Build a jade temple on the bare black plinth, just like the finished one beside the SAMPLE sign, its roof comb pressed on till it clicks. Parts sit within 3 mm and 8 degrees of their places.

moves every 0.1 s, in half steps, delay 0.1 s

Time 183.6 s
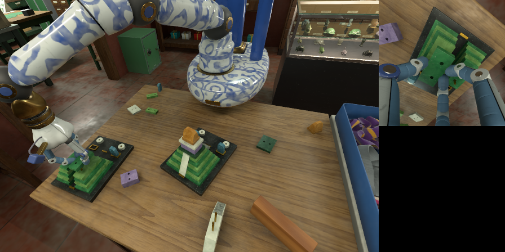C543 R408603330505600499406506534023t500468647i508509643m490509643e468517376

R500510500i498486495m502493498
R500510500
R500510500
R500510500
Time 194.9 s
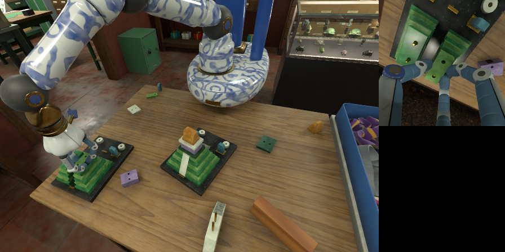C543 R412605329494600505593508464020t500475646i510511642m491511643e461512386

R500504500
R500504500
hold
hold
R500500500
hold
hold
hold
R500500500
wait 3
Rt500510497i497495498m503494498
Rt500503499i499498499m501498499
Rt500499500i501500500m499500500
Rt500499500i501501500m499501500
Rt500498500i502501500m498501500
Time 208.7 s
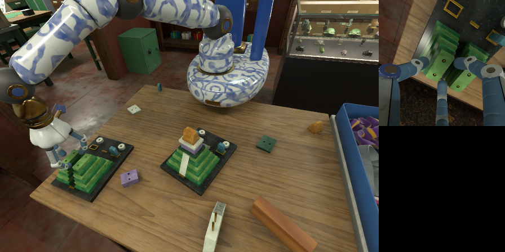C543 R400603334493600503593508464046t500468647i526516646m474516646e457516389

R527452569498522499500t500507499i496497500
R538464596499532497500t500506500i496497500m505497500
R544478615499540497500t500504500i496498500
R548490621496542498500i497499499m503498499
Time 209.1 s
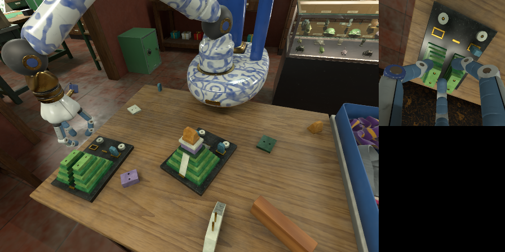C543 R406594350493600503585508448033t500477647i522512647m479512647e461499399

R551496625497542496500t500506498i491495497m508495497
R551502625497542496500t500501500i499499500m501499500
R551506625499544497500t500499500
R551510625499544497500t500497501
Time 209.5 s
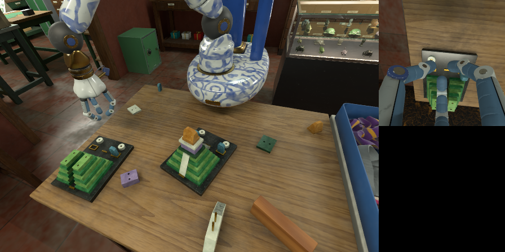C543 R416594375494600501565505424023t500480646i517510645m483510646e470483412

R548512621500542496500
R547514623500542496500
R549516624499542497500
R550518622499542497500
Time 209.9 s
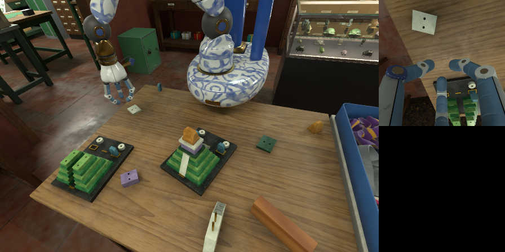C543 R427597401495600501539503408028t500478647i519511646m482511646e477474423

R548518621499540497500
R548520621499540497500
R548522621499542497500
R547522618499542497500
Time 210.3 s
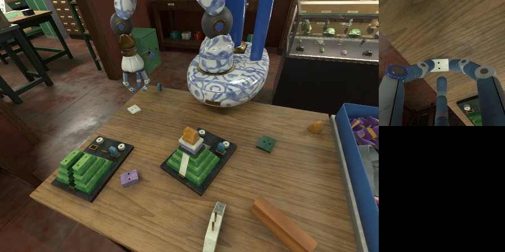C543 R437601427497600500510501401028t500478647i519511646m482511646e482471432

R546524616500540496500
R545524609500536496500
R540524597501532498500
R527520573501526498500
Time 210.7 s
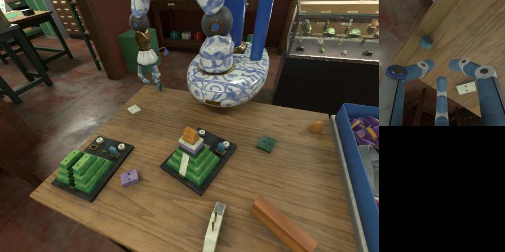C543 R447606451499600500482499402028t500478647i519511646m482511646e483471443

R518516546501518498500
R509510522
hold
hold
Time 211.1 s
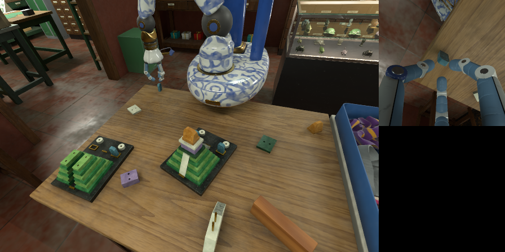C543 R450609460500600500471500404028t500478647i519511646m482510646e481472449

hold
R502514501
R504532502501502498500
R502540501
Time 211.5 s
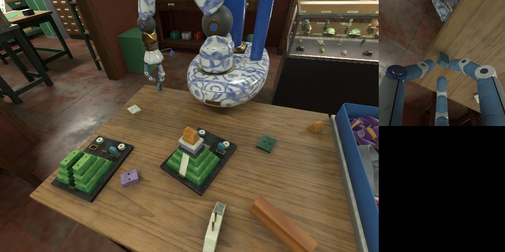C543 R450611460500600500471500404028t500478647i519511646m481511646e480473449

R500538500502502501500
R500530500
R500520500t500503500i498499500m502499500
R500508500t500505500i496498500m504498500
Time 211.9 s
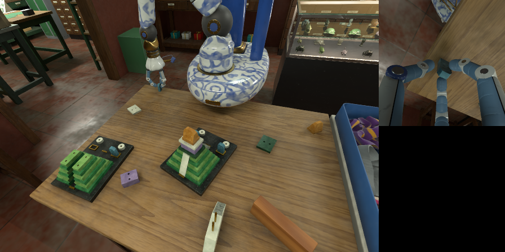C543 R450619460500600501470501405028t500478647i519511646m482511646e473478451

Rt500505500
Rt500505500i496498500m504498500
Rt500505500i496498500m504498500
Rt500505500i496498500m504498500
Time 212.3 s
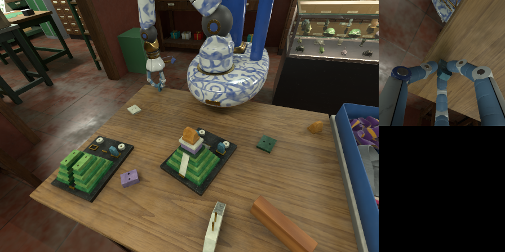C543 R450619460500600501470501405017t500484647i515509646m486508647e472479451

Rt500505500i496498500m504497500
Rt500503500i499500500m501500500
Rt500503498i496498497m505498497
Rt500504497i493496496m507496496
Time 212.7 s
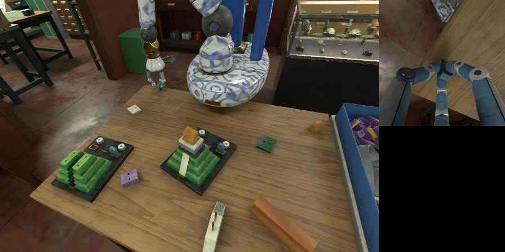C543 R450619460500600501470501405012t500488647i513508647m487507647e472479451

R499498497
R496484494500498500500t500504498i493496497m507496497
R493466483500492500500
R478458454500480500500
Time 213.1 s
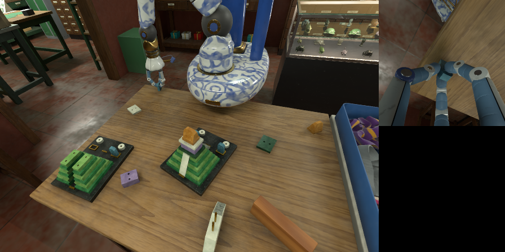C543 R450617459500600501471501404010t500489646i512507646m488506646e473478451

R461458424500468500500i493497497
R447466399500458500500
R442476390498452499500
R439482382498448499500
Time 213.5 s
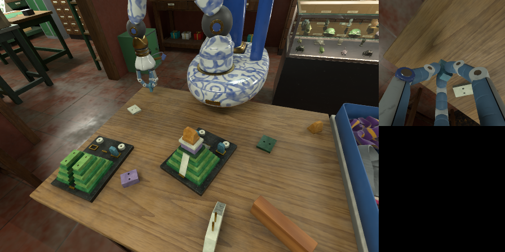C543 R441609442499600501496501400010t500489646i512507646m488506647e477473441

R439486382500450500500m508498496
R439490382500450500500
R439494379499448502500
R438496381497448501500
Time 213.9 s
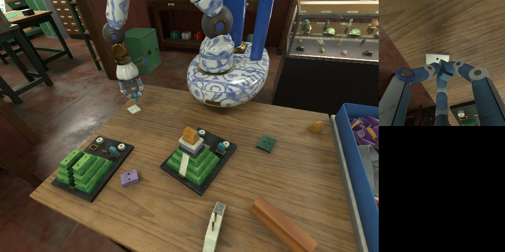C543 R429606417500600502533502406010t500489646i512507646m489506646e473476430

R439498382497450501500
R439502382499450502500
R439504382499450502500
R439506379499450502500
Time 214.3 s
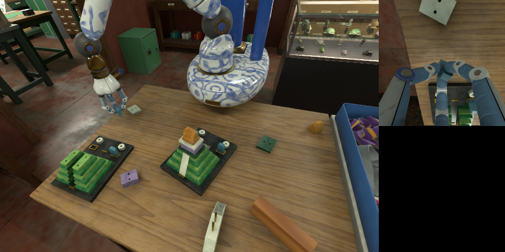C543 R416606392499600501565501424010t500489646i512507646m489507646e465484421

R438508381499450502500
R442512390499452502500t500504499i492498497
R449516400499456502500
R462520426497468501500
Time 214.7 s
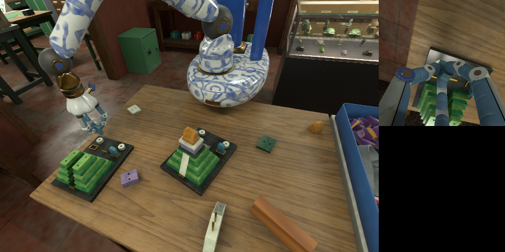C543 R403608367499600502588501452010t500489646i512507646m489507646e456497410

R475520455497480501500
R487512480
R496504494499498502500
hold
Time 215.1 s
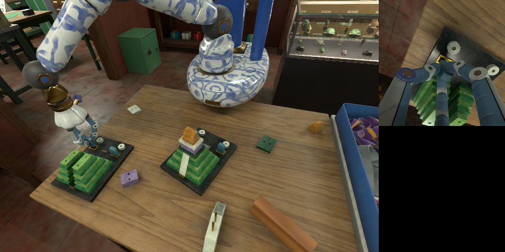C543 R399611358499600501593501463010t500489646i512507647m489507646e452508405

R499500502
hold
hold
R500500500
R500502500503502499500
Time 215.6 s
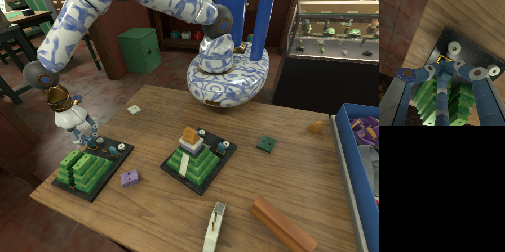C543 R399612359499600501593501463010t500489646i512507647m489507646e452508405

R500504500504502497500
R500508500
R500510500
R500510500
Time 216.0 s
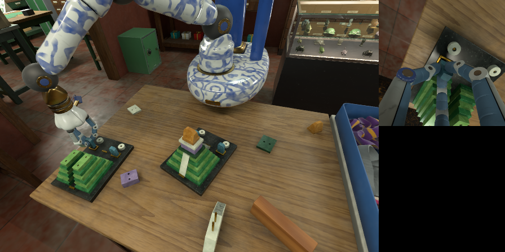C543 R399613359500600502593501463010t500489646i512507647m489507646e452509404

R500508500
R499508502
R499510502
R500510500
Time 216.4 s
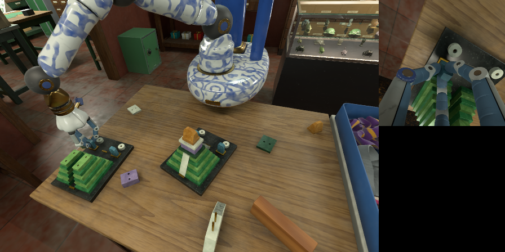C543 R399615359500600502593501463010t500489646i512507647m489507646e451510403

R500508500
R500498500
R500498500
Rt500502499i491498496m507498497
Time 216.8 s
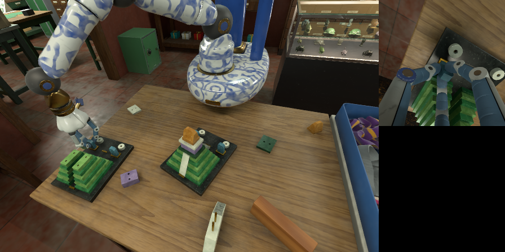C543 R398615359500600502593501463009t500490646i513507647m489507646e451511403

hold
hold
hold
Rt500501499i495499497m504499498
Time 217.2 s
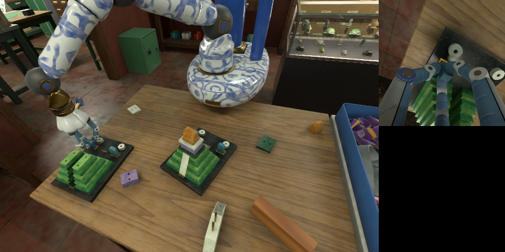C543 R399615359500600502593501463010t500489646i512507647m489507646e451511403

Rt500501500i499500500m501500500
Rt500499500i501500500m499500500
Rt500498500i501501500m499501500
Rt500497500i502501500m498501500
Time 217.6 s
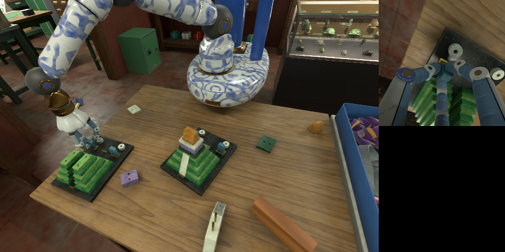C543 R399615359500600502593501463012t500488647i514507647m487507647e451511403

Rt500497500i502502500m498502500
Rt500493500i505503500m495503500
Ri503502500m497502500
hold
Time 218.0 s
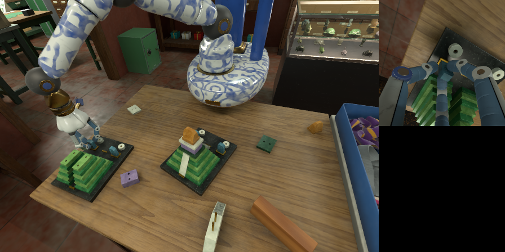C543 R399615359500600502593501463021t500483646i517510647m484509646e451511403

Rm499500500
R502492501
R502470501
R510446494500504500500t500501500i499499500
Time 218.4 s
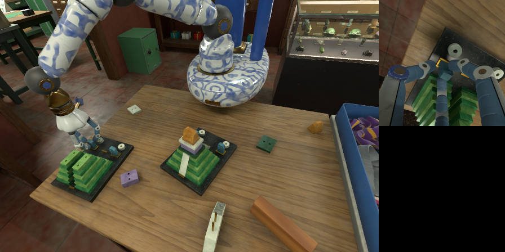C543 R399614359500600502593501463024t500480646i518510647m483510647e451511403

R530426479500512500500t500503499i495497498m505497498
R554420462500522500500t500501500i499499500m501500500
R578428449500532500500t500501500i498499500m501499500
R594442439500538500500t500504499i495497498m504498498
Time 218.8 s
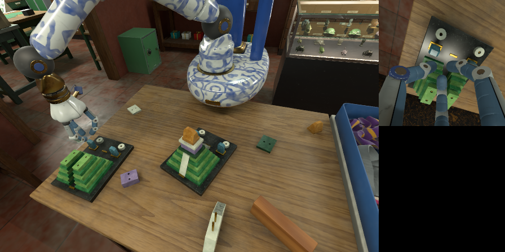C543 R407599353499600502588501452020t500482646i515509646m485509646e457501403

R600456435500542500500t500499500i499500500m499500500
R604466432500544500500t500503499i496498498m504498499
R607474430501544498500t500499501i501501501m498501501
R606480429501544498500t500503499i497498499m503498499
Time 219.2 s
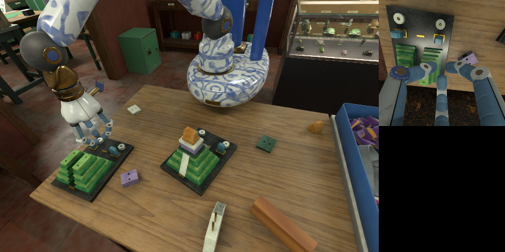C543 R428591339499600501569502428015t500484646i512507645m487508645e470490397

R606484429500544500500t500499501i502501501m498501501
R607486430500544500500i502501501
R610490429500544500500
R606492429500544500500
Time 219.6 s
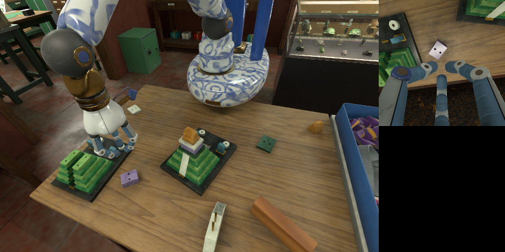C543 R450587324500600501543501410017t500483646i514508646m486508646e482487389

R608494428498544499500
R607496430498544499500
R606500432500544500500
R607502430500544500500
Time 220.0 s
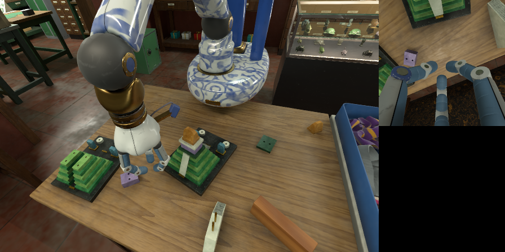C543 R473586309500600501512501401018t500483647i514508646m485508646e493488380

R606502429497544501500
R602504432497544501500
R598508436498542499500
R582510444498534499500
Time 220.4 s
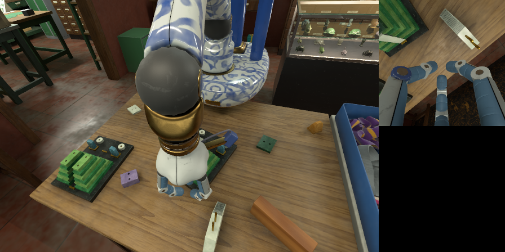C543 R495587295500600501480501402018t500483647i514508646m485508646e505494370

R561510461498524499500
R538508476499516502500
R516504490
R504502497498502499500
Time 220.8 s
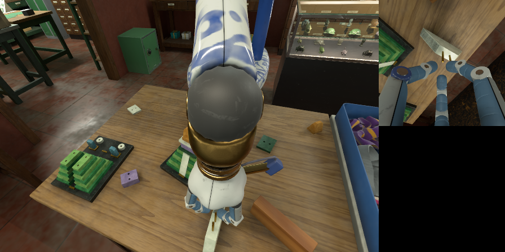C543 R507589287499600501464500407018t500483647i514508646m485508646e513501364

hold
hold
R499520497
R500542496
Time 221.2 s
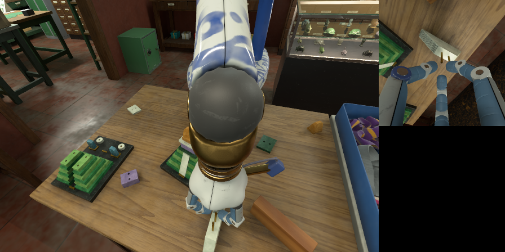C543 R507589287500600500464500407018t500483647i514508646m485508646e513501364

R499558497
R500558500
R500544500
R500528500
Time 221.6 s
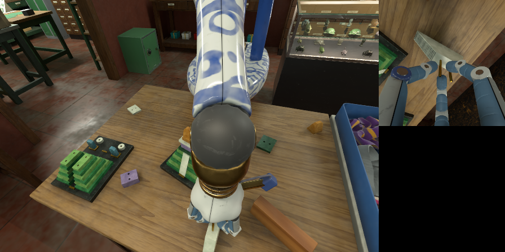C543 R507601286500600500464500407018t500483647i514508646m485508646e513506361

R500514500
hold
hold
hold
R501498503
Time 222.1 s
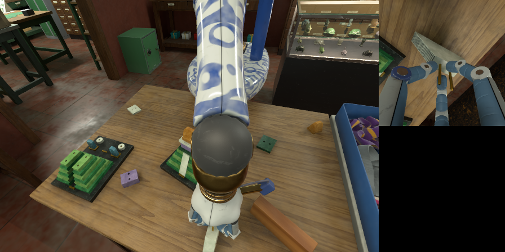C543 R507604286500600500464500407018t500483647i514508646m485508646e513507360

R502498505t500503500i498499500m502499500
Rt500505500i496498500m504498500
Rt500505500
Rt500505500i496498500m504498500
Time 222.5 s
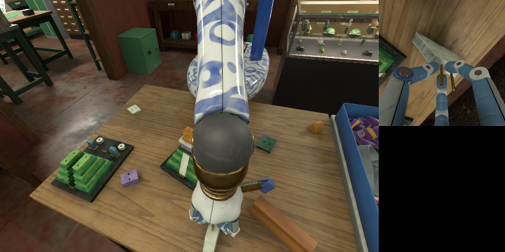C543 R507603287500600500464500407012t500487647i512507646m487507646e513507361

Rt500505500i496498500m504498500
R500500500t500505500i496498500m504498500
Rt500501500i496497500m504498500
Rt500500499i496497500m504498500
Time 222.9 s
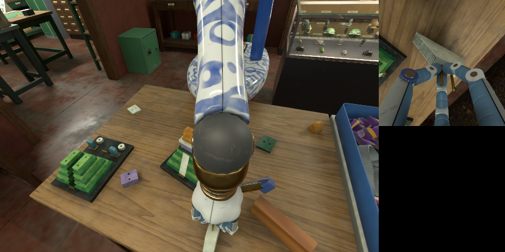C543 R507603287500600500464500407003t500491648i508505647m492505647e513507361

Rt500504498i498498498m502498498
Rt500509496i493496495m507496495
Rt500513494i488494492m511493492
Rt500513494i487493492m513492492
hold
hold
Ri488493492
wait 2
R498498499
R498496499
R500494500
R500492500
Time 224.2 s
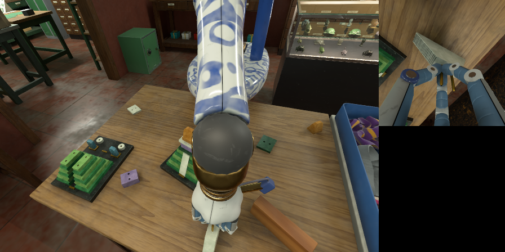C543 R507604287500600500464500407000t500493647i506504646m493505646e513507361

R500490500
R500486500
R500486500
R500488500
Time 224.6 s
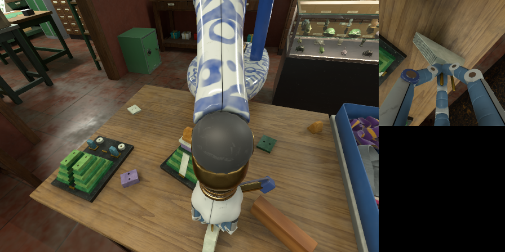C543 R507602287500600500464500407000t500493647i506504646m493505646e513506361

R499490502m513491491
R501490503
hold
R500494500
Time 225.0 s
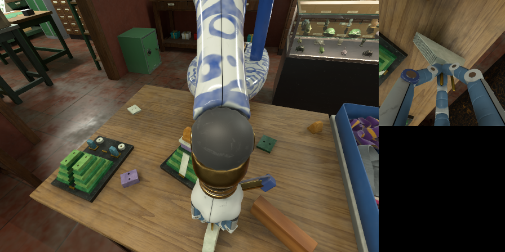C543 R507601287500600500464500407000t500493647i506504646m493505646e513505361

R500494500
R500486500
R496476503
R488468507
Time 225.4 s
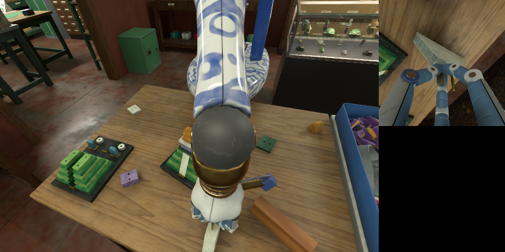C543 R507600287500600500464500407000t500493647i506504646m493505646e513505361

R473462514
R456460521
R442462528
R432464534
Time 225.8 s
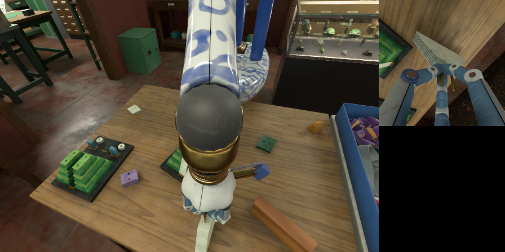C543 R502594289500600500464500407000t500493647i506504646m493505646e510500364

R425466535
R420470537500502500500
R419472539t500511494m513490491
R420474541
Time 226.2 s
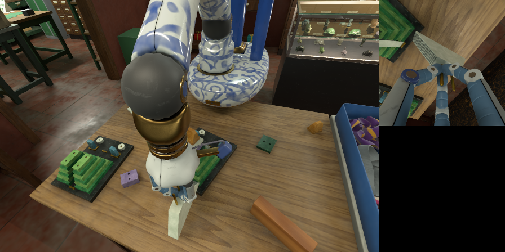C543 R486587296500600499463500407000t500493647i506504646m493505646e503494370

R418476540
R418478540
R419480539
R416480540
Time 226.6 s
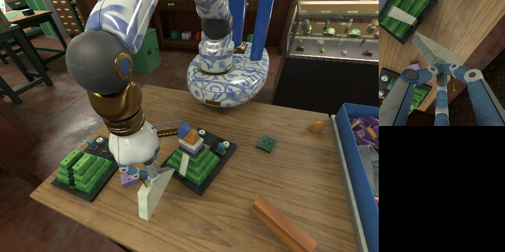C543 R469583305500600499463500407000t500493647i506504646m492504646e496491376

R416480540
R416482540
R418484540499500502500
R418486540
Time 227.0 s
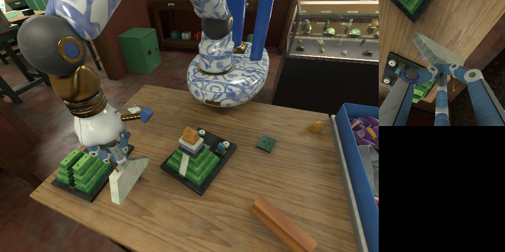C543 R452580313500600500463500407000t500493647i506504646m492504646e489490380

R419486539
R418488540
R416488540
R418488540
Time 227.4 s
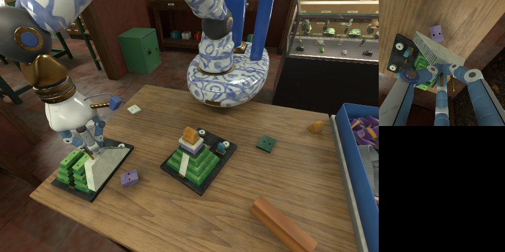C543 R434578321500600499463499407000t500493647i506504646m492504646e481491384

R419492539
R424494539
R430496535
R441498529
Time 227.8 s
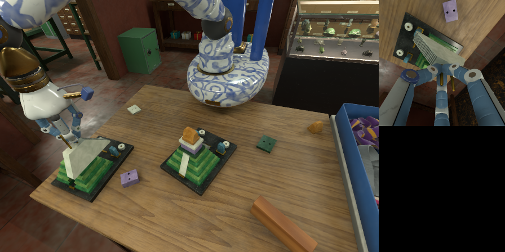C543 R417577330500600499463499407000t500493647i506504646m492504646e473496387

R454502522
R468506516499502502500
R480508510
hold
